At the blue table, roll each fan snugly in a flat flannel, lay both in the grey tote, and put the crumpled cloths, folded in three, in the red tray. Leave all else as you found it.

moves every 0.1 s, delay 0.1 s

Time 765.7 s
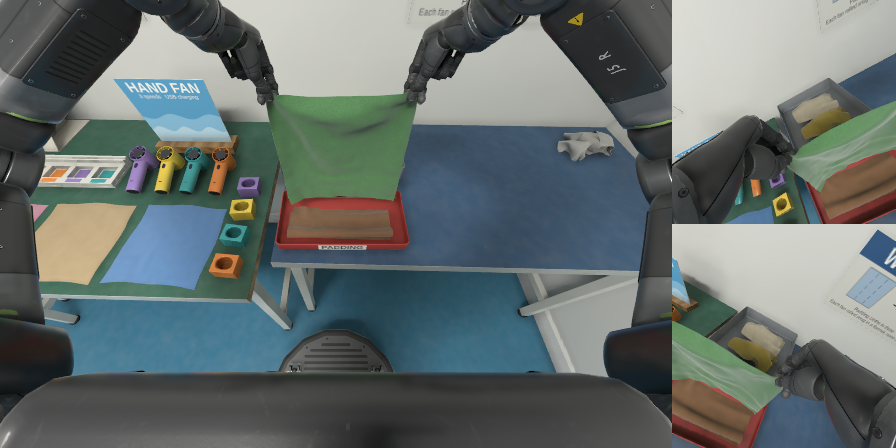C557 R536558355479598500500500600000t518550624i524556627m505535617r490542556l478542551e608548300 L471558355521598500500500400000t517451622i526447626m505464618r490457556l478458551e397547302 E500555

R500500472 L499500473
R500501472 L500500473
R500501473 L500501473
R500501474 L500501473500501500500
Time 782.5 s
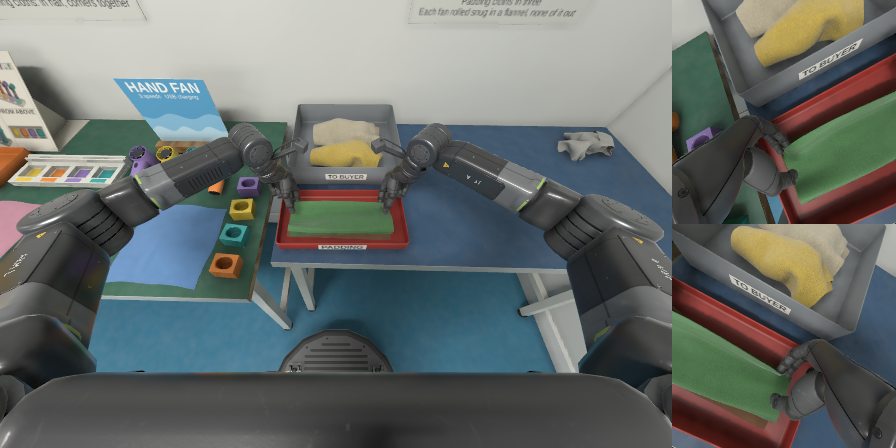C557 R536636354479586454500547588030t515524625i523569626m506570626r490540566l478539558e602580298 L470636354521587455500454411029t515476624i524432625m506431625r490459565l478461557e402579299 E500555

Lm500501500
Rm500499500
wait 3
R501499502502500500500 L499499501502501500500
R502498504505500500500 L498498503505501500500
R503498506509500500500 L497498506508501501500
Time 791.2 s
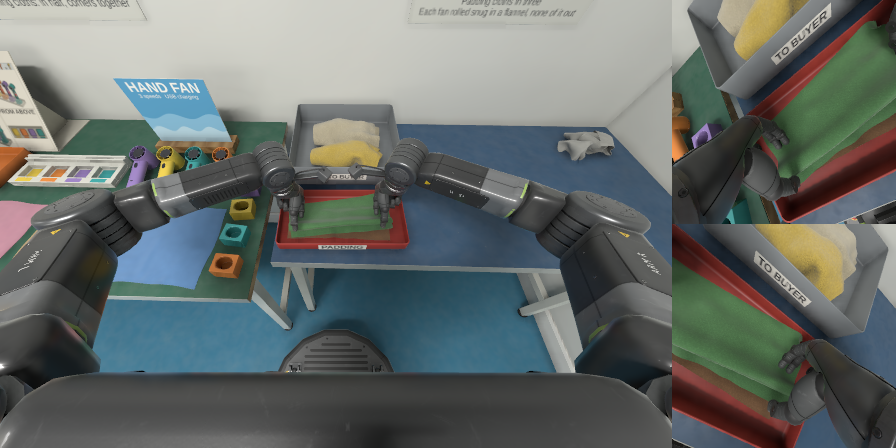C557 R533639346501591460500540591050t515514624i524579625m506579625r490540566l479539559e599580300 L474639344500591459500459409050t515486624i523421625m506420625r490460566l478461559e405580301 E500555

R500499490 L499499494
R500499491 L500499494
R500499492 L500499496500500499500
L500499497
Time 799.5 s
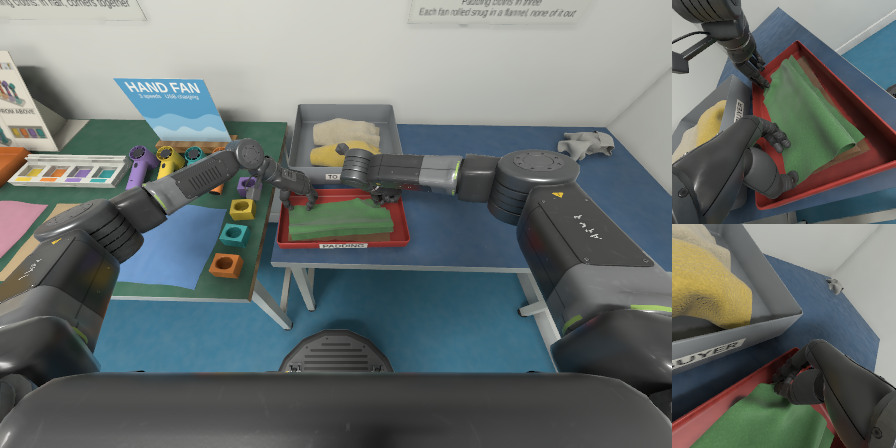C557 R534643365500600500587500550000t515541625i525551626m506552626r490540566l478539560e576571313 L474643359499600500401499486036t515479624i523428625m506428626r490460566l479461559e404583298 E500555

Rt501509497i498496499m500497498
Rt503522491i496490496m499491494r500500497l501500498
Rt505536483i493483492m498484490
Rt506539480i493482491m498482490r500500497l501501497
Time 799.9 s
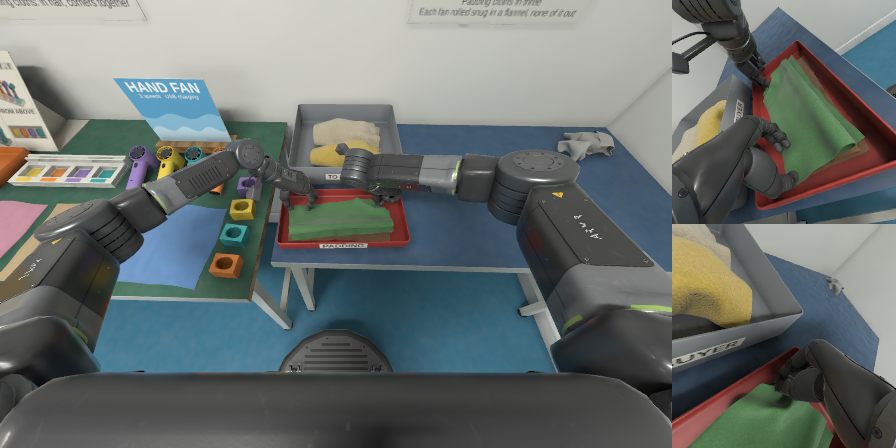C557 R534643364500600499587501550000t514543625i525549625m506550625r490540565l478539559e576571313 L474643359499600500401499486036t515479624i523428625m506428626r490460566l479461559e404583298 E500555

Rr500500497
Rl501500498
Rr500500497l500500498
Rl500500498
Rr500501497l500500498
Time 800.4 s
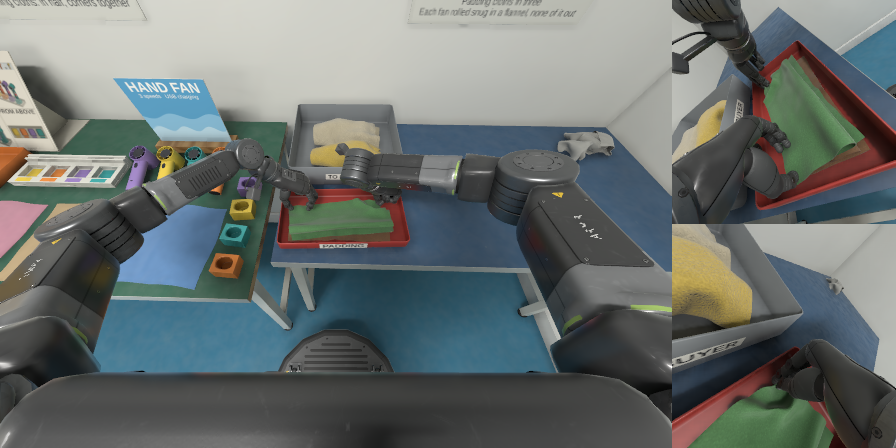C557 R534643364500600499587501550000t515547624i525548625m506548625r490540561l479540555e576571313 L474643359499600500401499486036t515479624i523428625m506428626r490460566l479461559e404583298 E500555

Rr500501497l500501498
Rl500501498
Rr500501498l500501498
Rl500501498
Rr500501499
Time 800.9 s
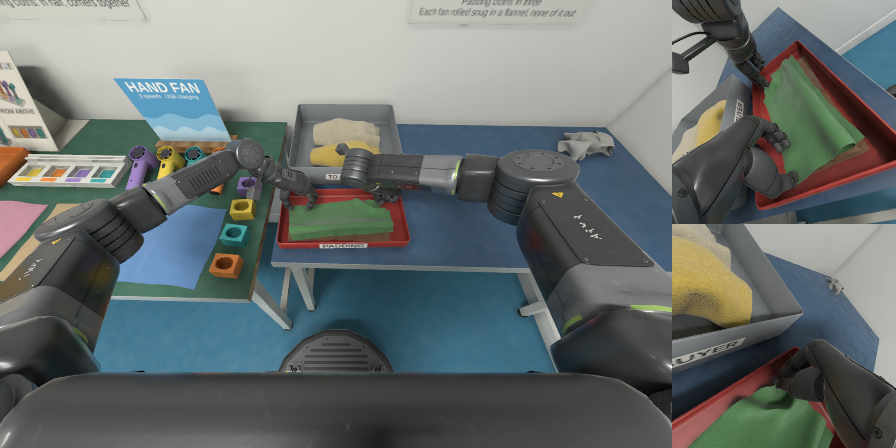C557 R534643364500600499587501550000t515547624i525548625m506548625r490542557l478541552e576571313 L474643359499600500401499486036t515479624i523428625m506428626r490460566l479461559e404583298 E500555

Rr500501499
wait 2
Rr499501500
L501500499
L501502499
hold
L500503498
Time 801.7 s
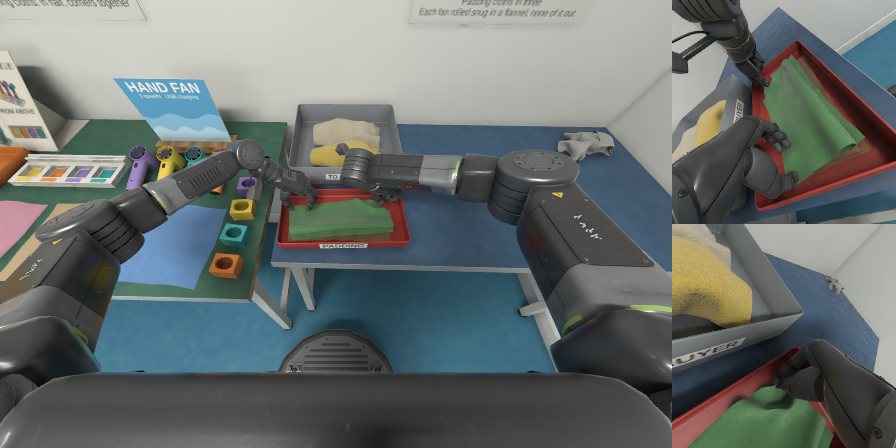C557 R534643364500600499587501550000t515547624i525548625m506548625r489543556l478542551e576571313 L474644359499600500401499486036t515479624i523429625m506428626r490460566l479461559e404583298 E500555

hold
L500502499
Li501498501m500499500
Lt500500501
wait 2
L500502498
Lt499500500i500497500
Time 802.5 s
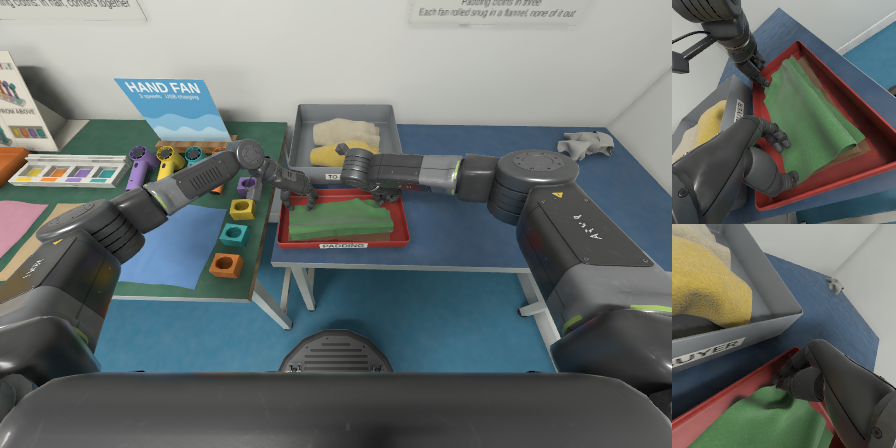C557 R534643365500600499587501550000t515547624i525548625m506548625r489543556l478542551e576571313 L474644360500600500401500486036t515479625i524429626m506428625r490460566l479461559e405584298 E500555

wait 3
Lt500498499m500501500
Lt500494500i500504500m500505500
L501502499500500500500
Li500504500m500505500
L501502499t500495500i500505500m500505500
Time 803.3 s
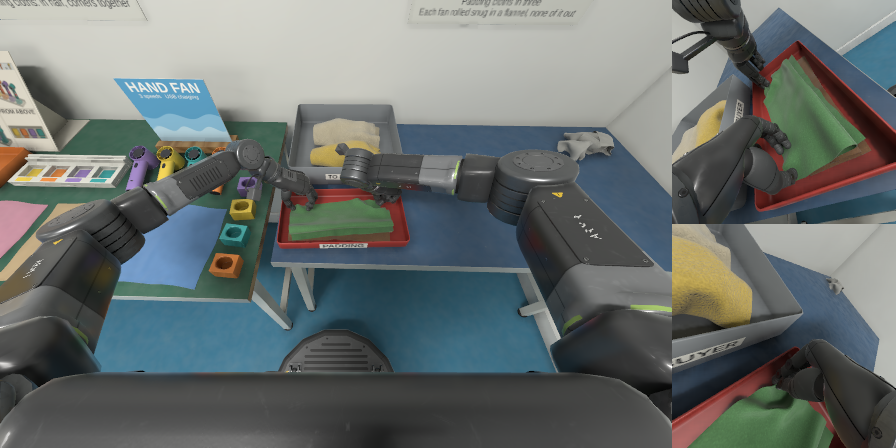C557 R534643365500600499587501550000t515547624i525548625m506548625r489543556l478542551e576571313 L474644360500600500401500486028t515474625i524431625m506432625r490460566l479461559e405584298 E500555

Lt500494500m500505500
L501502499i500505500m500505500
L502502498t500494500i500505500m500505500
Lt500494500i500505500m500505500
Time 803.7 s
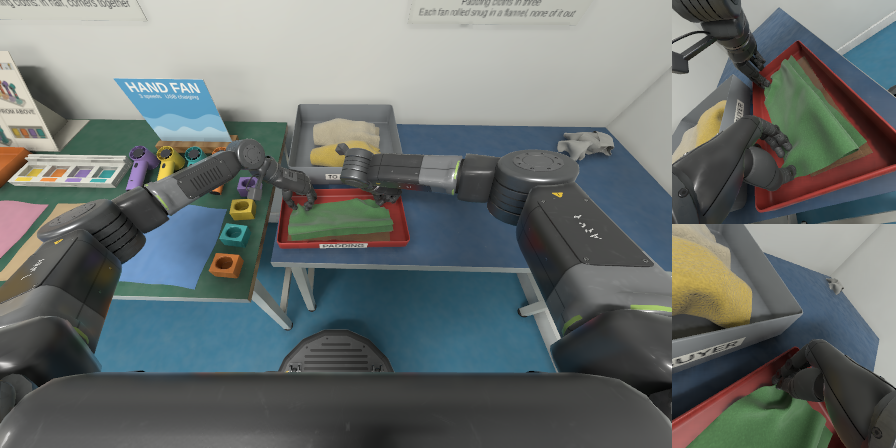C557 R534643365500600499587501550000t515547624i525548625m506548625r489543556l478542551e576571313 L475644360500600500401500486018t515470625i524435625m506438626r490460566l479461559e405584298 E500555

L502503498t500494500i500505500m500506500
Lt501493499i500506500m500506500
L502502499t501492499i500506500m500506500
Lt501498499i500506499m500506499
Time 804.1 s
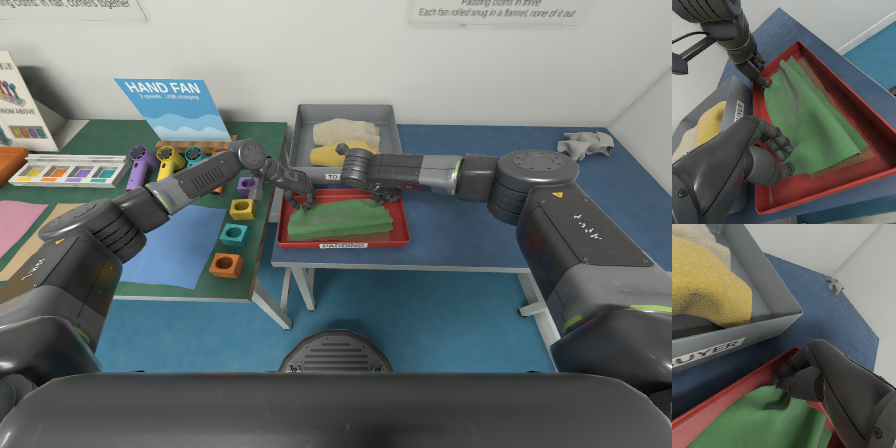C557 R534643365500600499587501550000t515547624i525548625m506548625r489543556l478542551e576571313 L475644360500600500401500486006t515464625i524441626m506445626r490460566l479461559e405584299 E500555

L501502499i499506500m500506500
Li499506500m500506500
Li499507500m500506500
Li500508498m500504499
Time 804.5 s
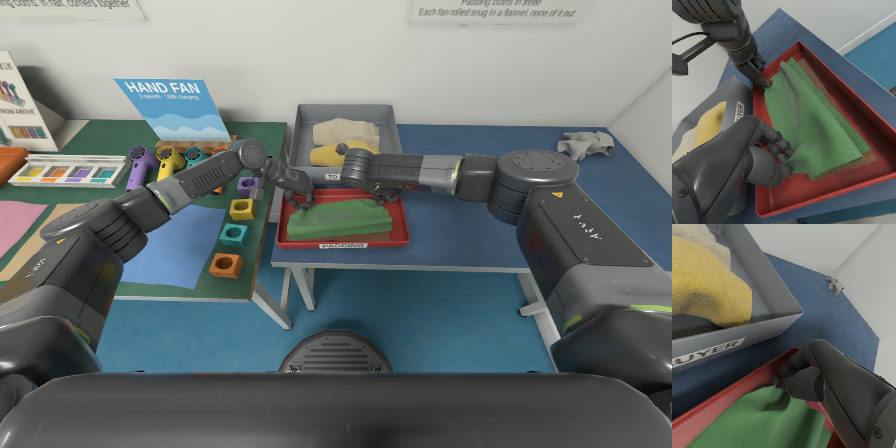C557 R534643365500600499587501550000t515547624i525548625m506548625r489543556l478542551e576571313 L476643360500600500401500486002t515465625i524446626m507450626r490460566l479461559e405584299 E500555

Lt501489497i499507497m499506497r500500499
L499503498t502475491i497510495m498511493r500500497l500500498
Lt504463483i495514493m497517489
Lt505462481i495515492m497518488r500500497l500500497
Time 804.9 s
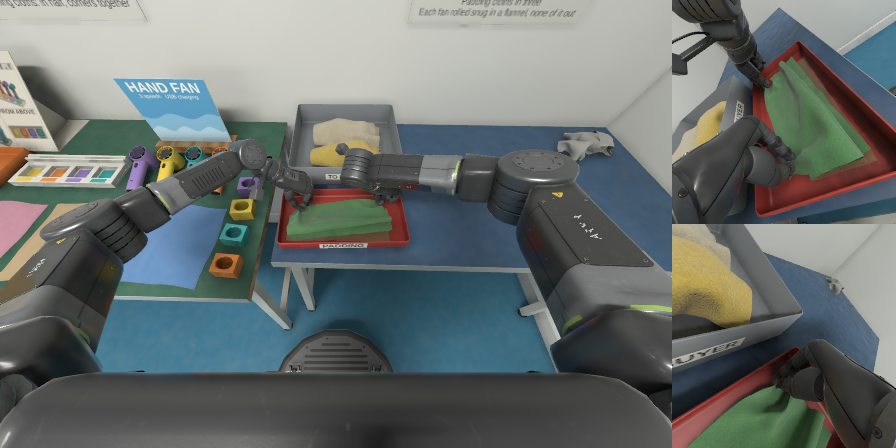C557 R534643365500600499587501550000t515547624i525548625m506548625r489543556l478542551e576571313 L475644360500600500401500486000t515465625i523453625m507452626r490460565l479460558e405584299 E500555

Lt505463482m497517489r500500497
R501499499 Lr500500497l501499498
Lr500500497l501499498
Lr500500497l500499498
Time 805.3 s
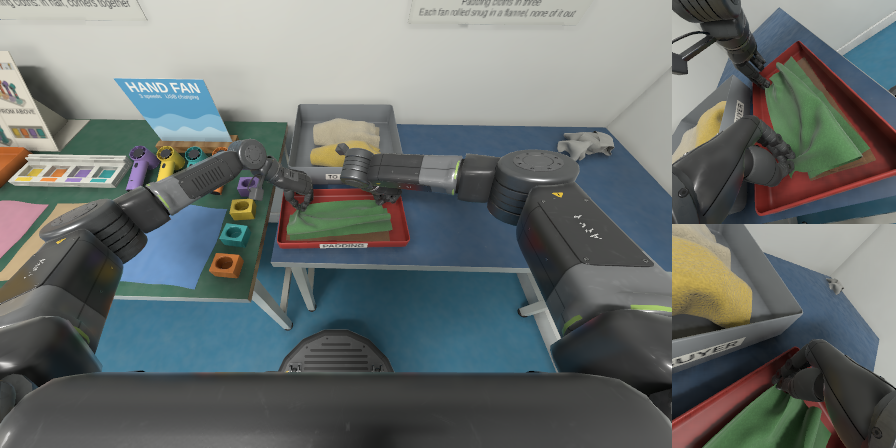C557 R534643365500600499587501550000t515547624i525548625m506548625r489543556l478542551e576571313 L475644360500600500401500486000t515463624i523451625m506452626r490460561l479460555e405584299 E500555

Ll500500498
L501502498r500499497l500500498
R500497499 L501500498l500499498
R501496499 L501497498
R501493498 L500494497r499499499l500499499
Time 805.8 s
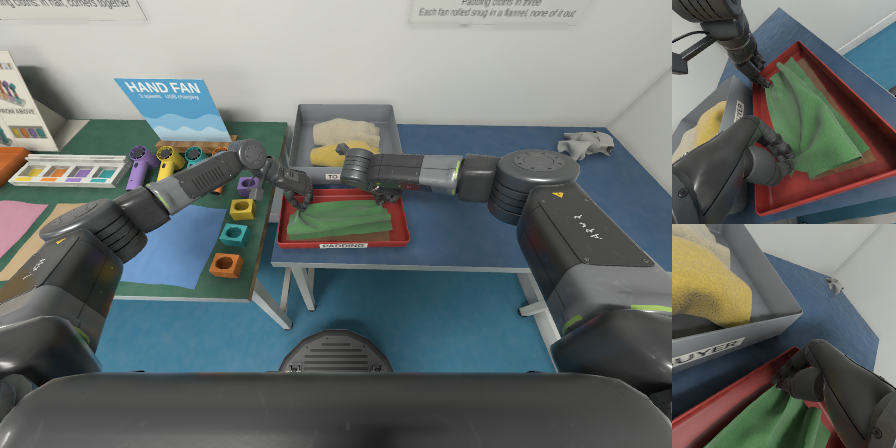C557 R534643364500600499587501550000t515547624i525548625m506548625r489543556l478542551e576570313 L475644360500600499401500486000t515462624i523451625m506452626r490460557l479459552e405584299 E500555

R501492498 L500492497
R501491497 L500491497r500498499
R501491497 L501491497
R501491498 L501491497
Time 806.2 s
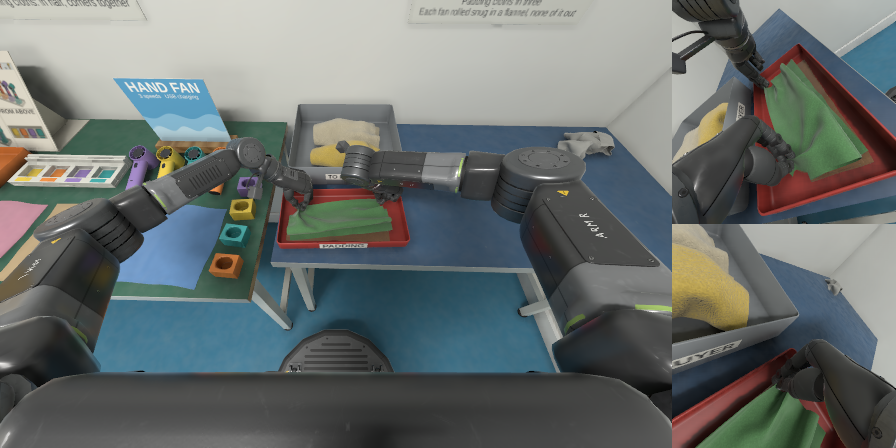C557 R534641364500600499587501550000t515547624i525548625m506548625r489543556l478542551e577569313 L475641359500600500401500486000t515462624i523451625m506453626r490458556l478458551e404583298 E500555

R501491498 L500491497
R501492497 L500491496
R501492497 L500491496
R501492497 L501491496
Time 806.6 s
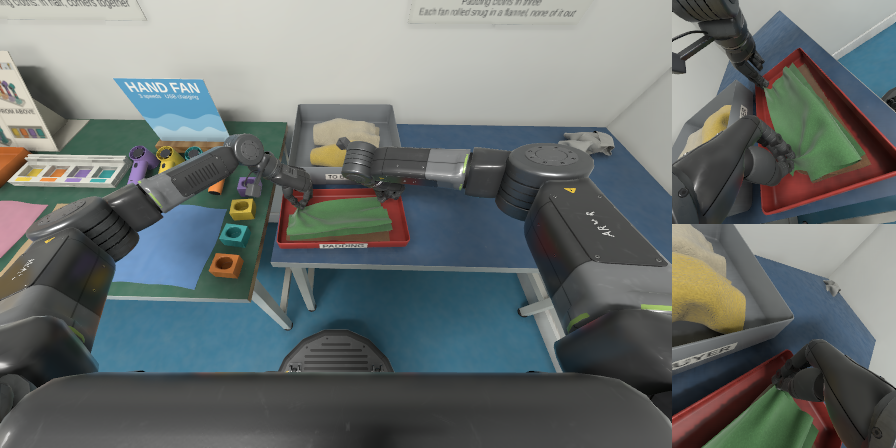C557 R535638363500600499587501550000t515547624i525548625m506548625r489543556l478542551e579568313 L475638358500600500401500486000t515462624i523451625m506453626r490457556l478458551e403582298 E500555

R501492497 L500492496
R501493498 L501493497
R502494498 L500495498
hold
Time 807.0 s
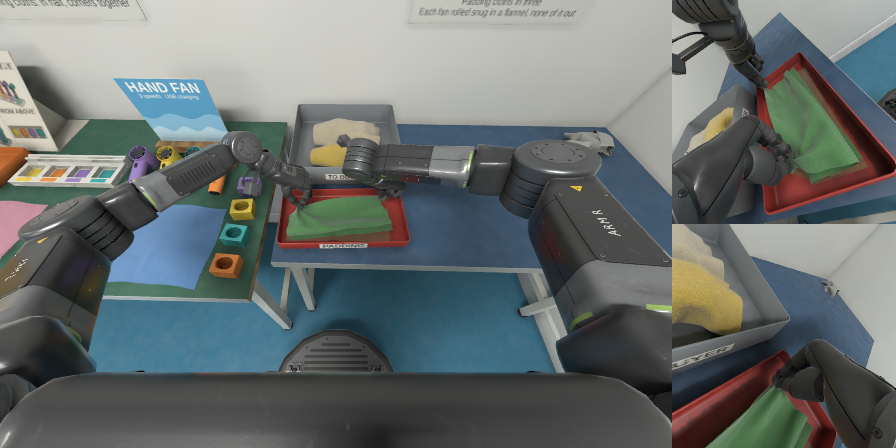C557 R535635362500600500587501550000t515547624i525548625m506548625r489543556l478542551e580566313 L475636357500600500401500486000t515462624i523451625m506453626r490457556l478458551e402581298 E500555

L500498498
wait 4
R500499499 L501499499
R500496499501500500500 L501497498
R500493498 L502494497501500500500
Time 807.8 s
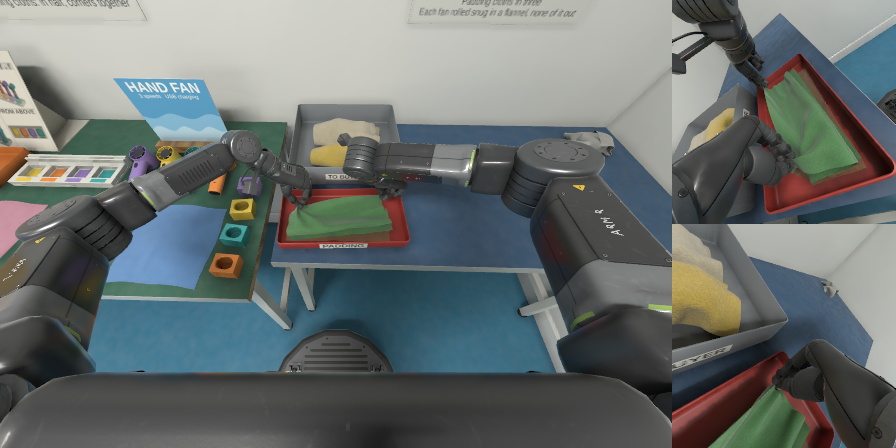C557 R535635362500600499587501550000t515547624i525548625m506548625r489543556l478542551e580566313 L475635356500600500401500486000t515462624i523451625m506453626r490457556l478458551e401580298 E500555

R500489497502500500500 L502491495502500500500
R499487496503501500500 L503489493503500500500
R499486495503501500500 L503488492503500500500
R499485495503501500500 L502488492503500500500
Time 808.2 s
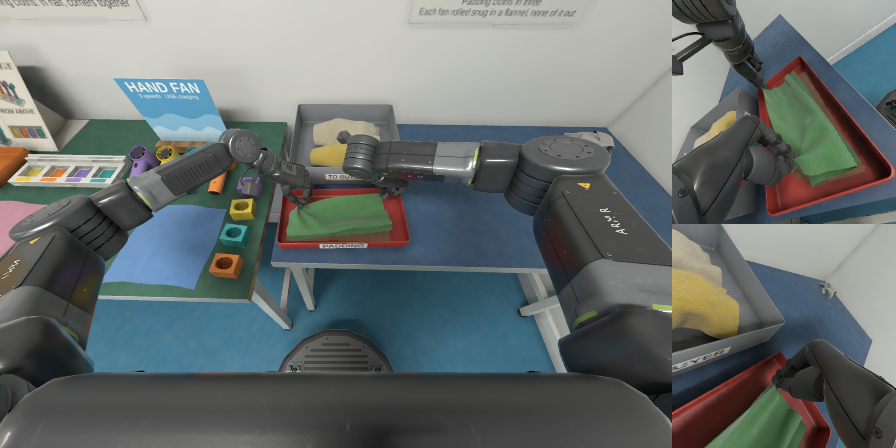C557 R535631362500600502587499549000t515547624i525548625m506548625r489543556l478542551e581564313 L476633355500600502401500486000t515462624i523451625m506453626r490457556l478458551e400580297 E500555

R500486494503501500500 L502489491503500499500
R500487494503501500500 L502489491503500500500
R500488493503501500500e502489501 L502490490503500500500
R500487493503501500500e501486502 L502490490503501500500
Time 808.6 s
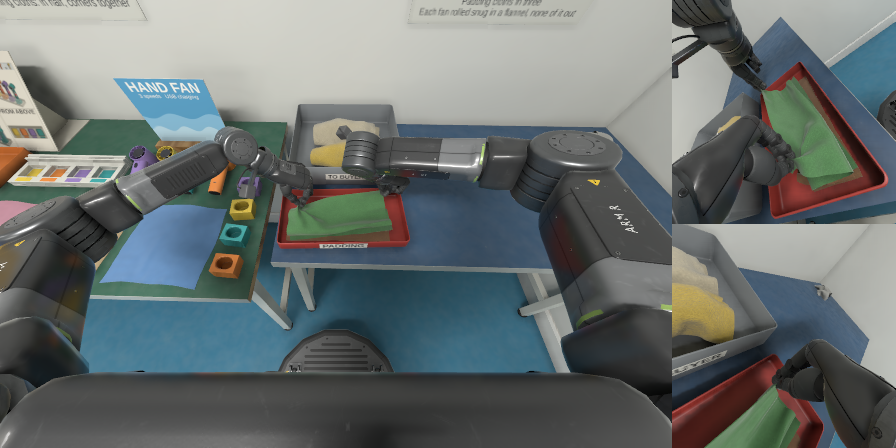C557 R534626360500600506588497548000t515547624i525548625m506548625r489543556l478542551e582562313 L477629352500600506401501486000t515462624i523451625m506453625r490457556l478458551e397578295 E500555

R500488492503502500500e502486501 L502491490503501500500
R501489491504502500500e501487501 L501491490503500500500
R501489490504502500500e502488500 L502491489503500500500
R501489489504502500500e502488500 L501492488504500500500
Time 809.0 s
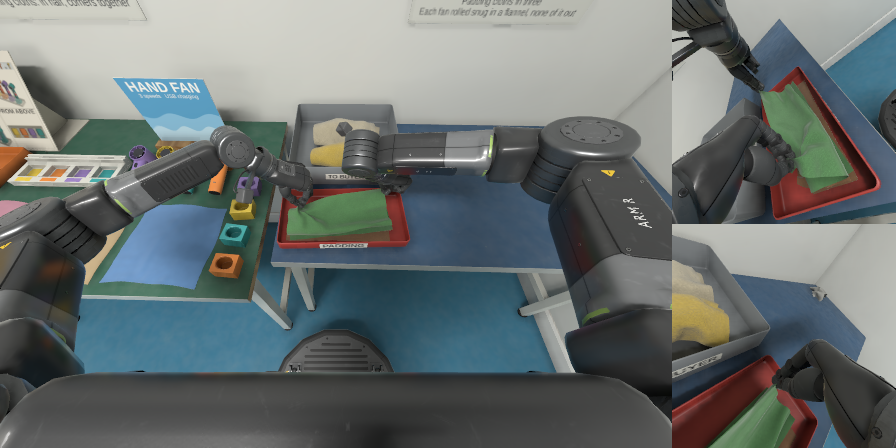C557 R534622357500599510589495546000t515547624i525548625m506548625r489543556l478542551e583557313 L477625349500600510401501487000t515461624i523451625m506453625r490457556l478458551e394577294 E500555

R501489488503502500500e502489500 L501491487504500500500
R501490488504502500500e502488500 L501492487504500500500
R501491487504503500500e502489500 L501493487504500500500
R502492487504503501500e501489500 L501493488504500500500
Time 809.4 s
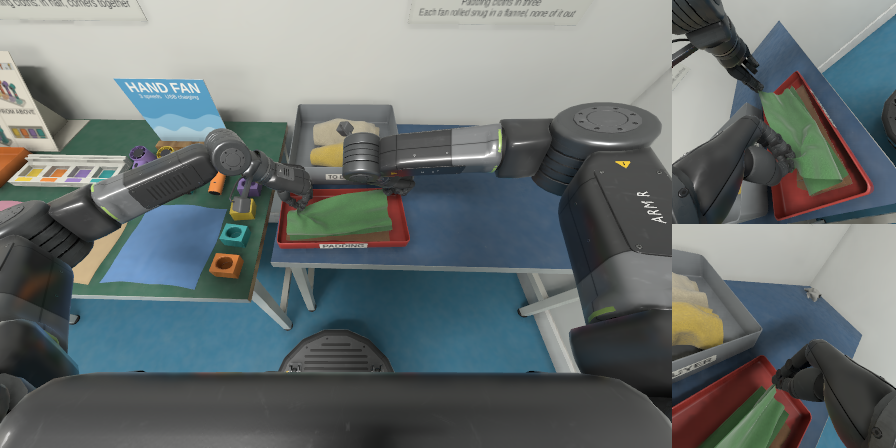C557 R534618354500599515590493544000t515547624i525548625m506548625r489543556l478542551e584553314 L478622345500599515401502487000t515461624i523451625m506453625r490457556l478458551e391576291 E500555

R501493487504503501500e501490500 L501494487504500500500e492495494
R501494487504503501500e500490500 L500495487504500500500
R501494486504503500500e499491500 L500496487505500500500
R501495485504503500500e499492500 L500497487504500500500
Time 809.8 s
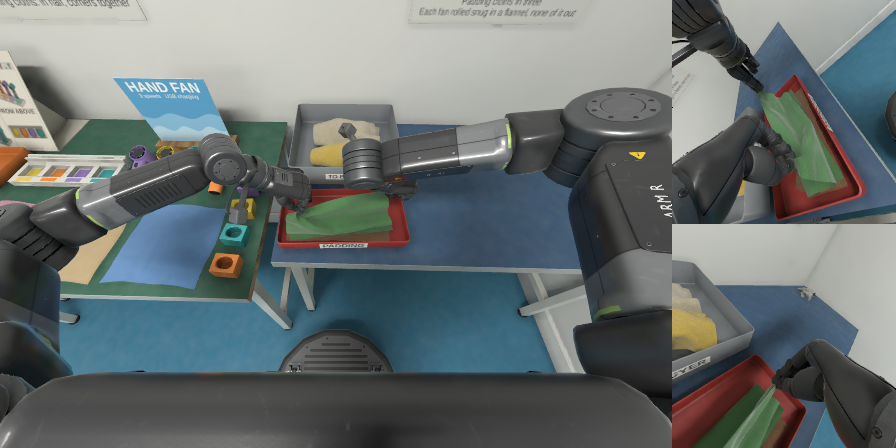C557 R535616349500598521591492540000t515547624i525548625m506548625r489543556l478542551e584548313 L478620340500598520401503487000t515461624i523450625m506453625r490457556l478458551e388574289 E500555

R501496485504503500500e497491501 L501497487504500500500
R501497485504503501500e496492501 L501498487504500500500
R501498485504503501500e496493501 L500498487505500500500
R500496485505502501500e498492500 L500496488505500500500
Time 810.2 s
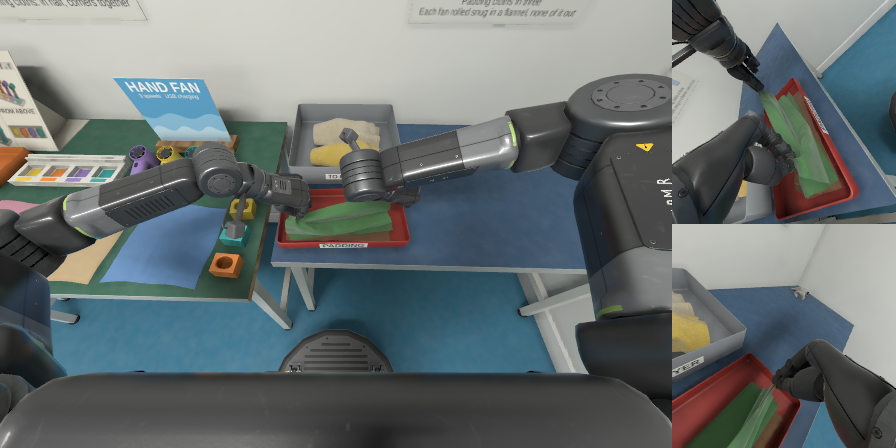C557 R535614344500596526593490536000t515547624i525548625m506548625r489543556l478542551e583545314 L478619336500597526401504487000t515461624i523450625m506453625r490457556l478458551e385574286 E500555

R501499485504502501500e494493501 L500498487504500500500
R501499485504502501500e494493501 L501499487504500500500
R501501486503502500500e493494502 L501501487503500500500
R500500486503502500500e493496501 L501499488504500500500
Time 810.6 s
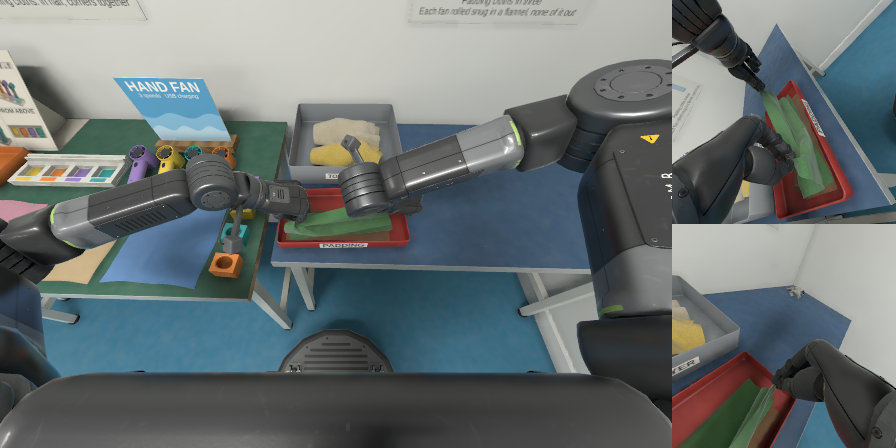C557 R535614339500595532594489532000t515547624i525548625m506548625r489543556l478542551e582542314 L478619331500595531401505487000t515461624i523450625m506453625r490457556l478458551e383574283 E500555

R500502485503502501500e493498501 L501501488503500500500
R500502485503502501500e493495502 L501500488503500500500
R501504487503501501500e493495502 L501503489503500500500
R501503491502501500500e494494502 L500501493
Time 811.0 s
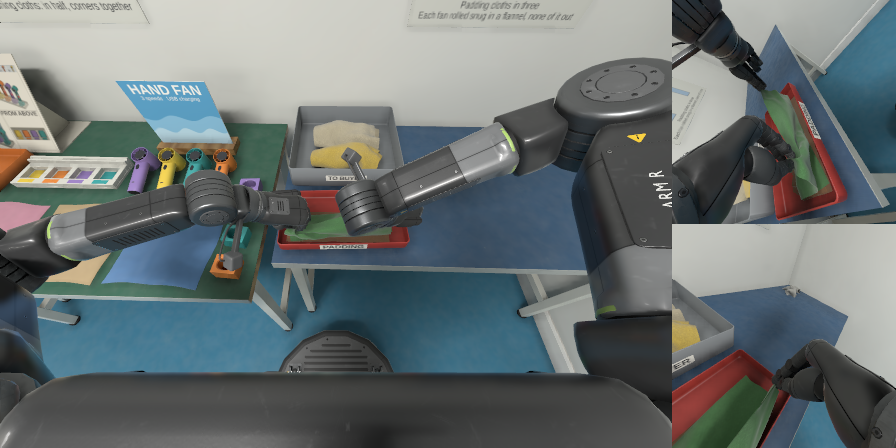C557 R535615334500593536595489530000t515547624i525548625m506548625r489543556l478542551e579541315 L478620328500593535401505487000t515461624i523450625m506453625r490457556l478458551e382576281 E500555

L500498497
hold
R501499499
L501499499
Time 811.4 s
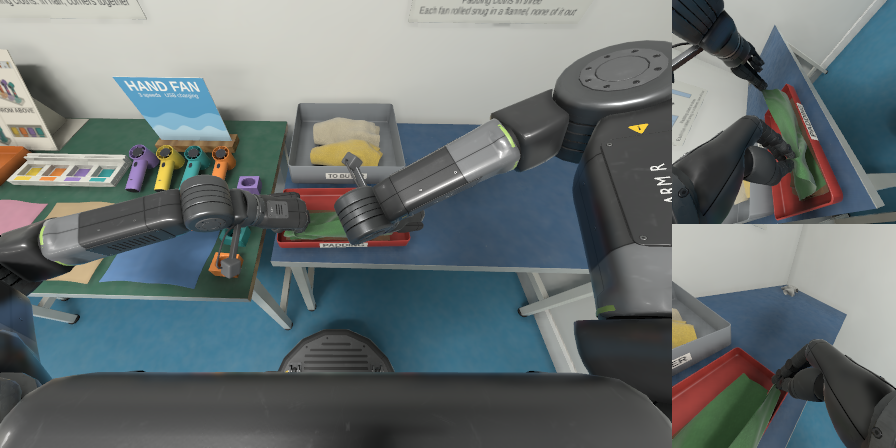C557 R535615332500593538595488529000t515547624i525548625m506548625r489543556l478542551e577539315 L478619326500593537401506487000t515461624i523450625m506453625r490457556l478458551e381576279 E500555

hold
hold
hold
hold
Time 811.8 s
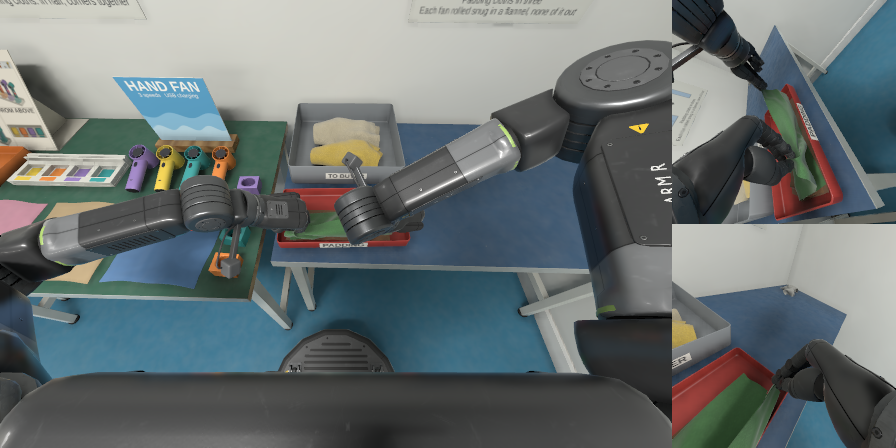C557 R535615332500593538595488529000t515547624i525548625m506548625r489543556l478542551e577539315 L478620326500593537401505487000t515461624i523450625m506453625r490457556l478458551e381576279 E500555

hold
hold
hold
hold
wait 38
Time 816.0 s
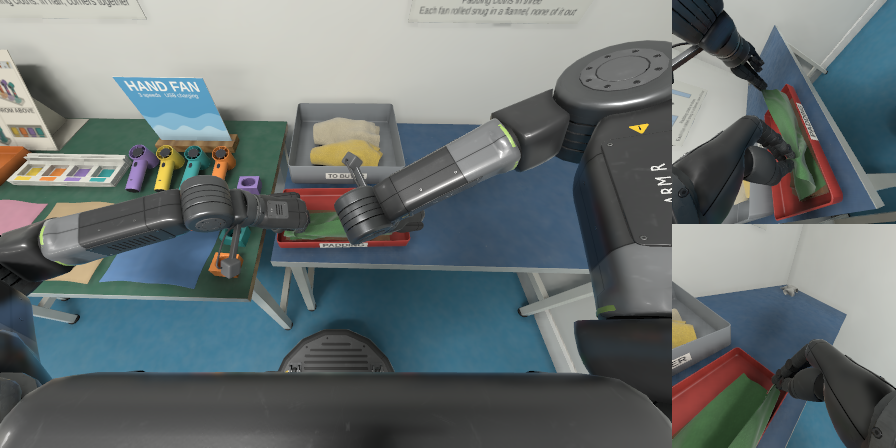C557 R535615332500593537595488529000t515547624i525548625m506548625r489543556l478542551e577539315 L478620326500593537401505487000t515461624i523450625m506453625r490457556l478458551e381576279 E500555

hold
hold
hold
hold
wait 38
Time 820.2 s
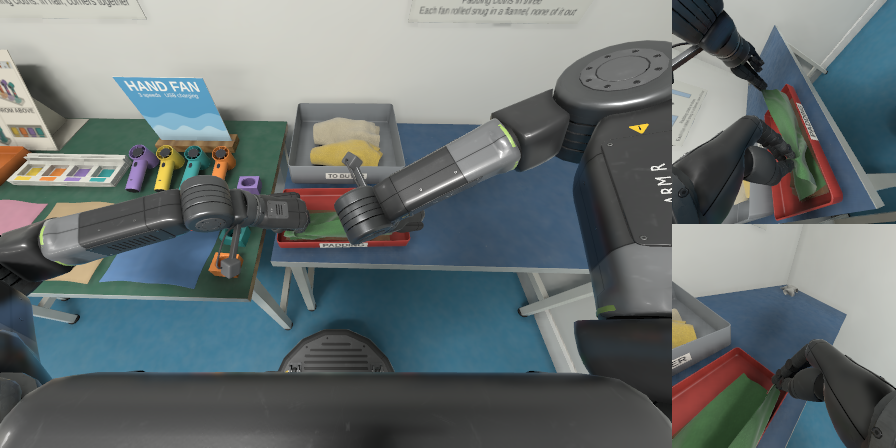C557 R535615332500593537595488529000t515547624i525548625m506548625r489543556l478542551e577539315 L478620326500593537401505487000t515461624i523450625m506453625r490457556l478458551e381576279 E500555

hold
hold
hold
hold
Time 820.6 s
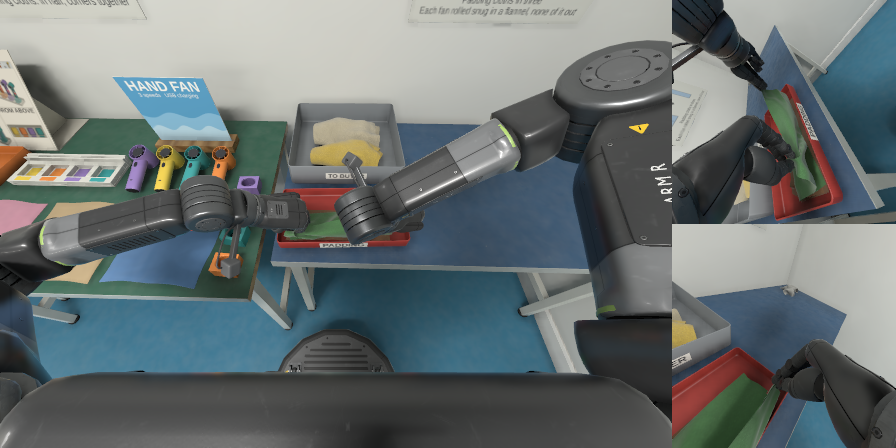C557 R535615332500593537595488529000t515547624i525548625m506548625r489543556l478542551e577539315 L478620326500593537401505487000t515461624i523450625m506453625r490457556l478458551e381576279 E500555

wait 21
R501501498e496498500 L501502498
R501502498e494496500 L501505497
R500504497e494493501 L501509496
R500505497e493496501 L501511497
R500506497e494499501 L500512497
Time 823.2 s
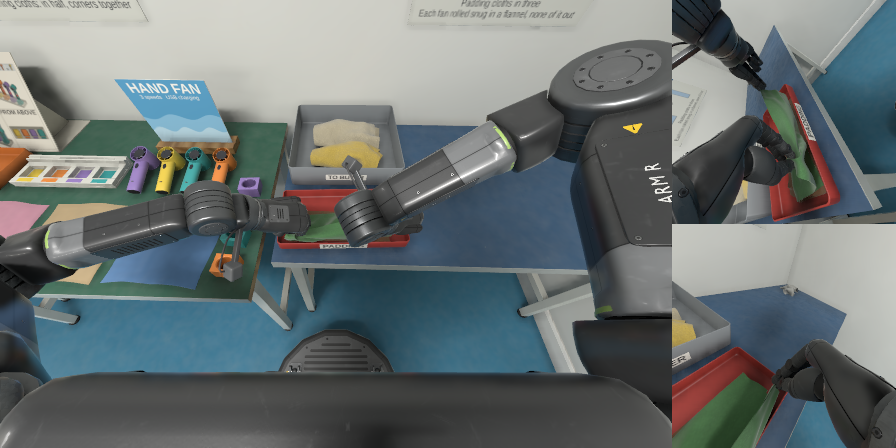C557 R535617332500593538595488528000t515547624i525548625m506548625r489543556l478542551e576538315 L478622326500593537401506487000t515461624i523450625m506453625r490457556l478458551e381577279 E500555

R501504499e499499501 L500509499
L501505500
R501502502499500500500 L501503501
R501499506498499500500 L501498505499500500500
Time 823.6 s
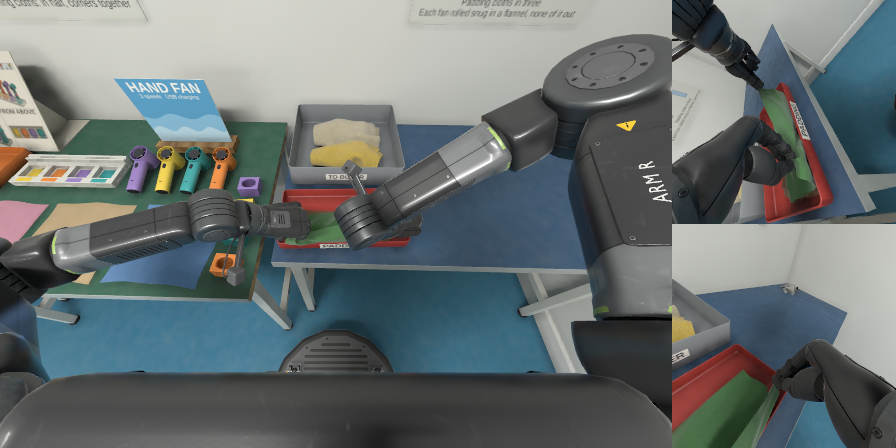C557 R535619331500593537595488529000t515547624i525548625m506548625r489543556l478542551e574538316 L478626325500593537401505487000t515461624i523450625m506453625r490457556l478458551e381579278 E500555

R501499509497499500500 L501499508497500500500
R501499512497499500500 L501500511496500501500
R501499514496499500500 L501499513495500501500
R501499515495498500500 L501499513495500500500
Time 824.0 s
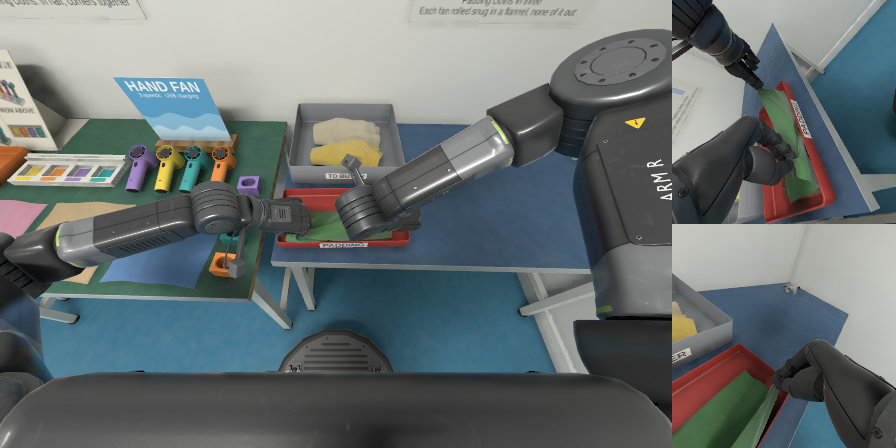C557 R535619334500594534595489530000t515547624i525548625m506548625r489543556l478542551e575537315 L478626328500594534401505487000t515461624i523450625m506453625r490457556l478458551e382578280 E500555

R501499514495498500500 L501499513495500500500
R501500512496498500500 L501500511496500500500
R501500511497499500500 L501499510496500500500
R501501511497499499500 L500500509497500500500
